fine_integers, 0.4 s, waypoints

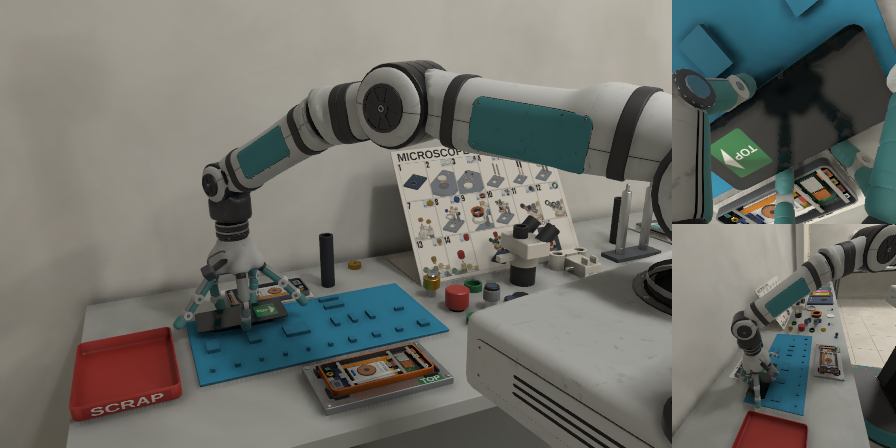R 744 258 26, -1 0 -100, 99 -14 -1, 84, tips 0 -48 148, 114 -37 128, 30 42 148, -30 42 148, -112 -36 129. Base. Camera -198 530 501, 85 -43 -31, -46 -88 -4
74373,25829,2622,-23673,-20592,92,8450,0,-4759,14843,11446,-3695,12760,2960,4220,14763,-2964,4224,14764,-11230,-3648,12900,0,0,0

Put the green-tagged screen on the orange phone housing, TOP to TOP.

69083,23548,4840,-23694,-20604,54,6989,0,-3970,14724,11611,-3743,12581,2710,3717,14728,-2787,3629,14681,-11217,-3653,12941,-3,1,0
